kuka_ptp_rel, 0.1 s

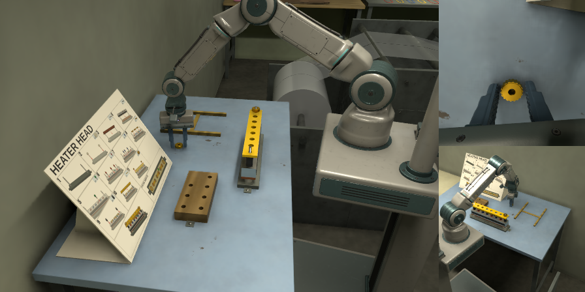R joints 8 57 17 85 -22 42 -96, 646 32 18, 0 -1 -100, 91 42 0, 34. Torso joints 549. Base. Camera 162 1023 702, 27 -80 -54, -95 -32 -1

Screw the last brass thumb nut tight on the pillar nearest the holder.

; hold
